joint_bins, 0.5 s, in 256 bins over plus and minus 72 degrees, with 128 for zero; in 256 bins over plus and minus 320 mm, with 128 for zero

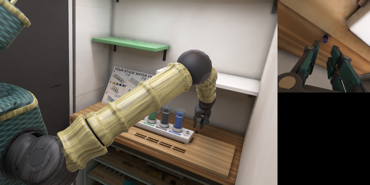R joints 132 33 8 77 -16 -29 150, 951 -501 898, 48 14 -87, -27 96 1, 27. Torso joints 522. Base. Camera -314 -625 1479, 87 36 -33, 41 -91 9

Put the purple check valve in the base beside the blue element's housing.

128 128 128 128 128 128 128 62 128 128 128 128
